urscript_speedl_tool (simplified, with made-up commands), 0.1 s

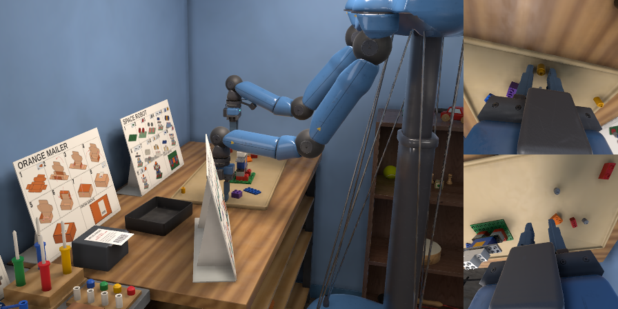R 11 561 2230, 0 100 0, 18 0 98, 30. L -38 678 1764, 0 100 0, -98 0 20, 30. Base. Camera 706, 0 28 96, 100 0 0

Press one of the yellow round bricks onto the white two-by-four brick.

right: speedl(in_tool([0.000, 0.000, 0.000, 0.00, 0.00, 0.00]), a=5)
right: rq_move(173)
left: speedl(in_tool([0.000, 0.000, 0.000, 0.00, 0.00, 0.00]), a=5)
left: rq_move(255)
set_base([0.000, 0.000, 0.00])
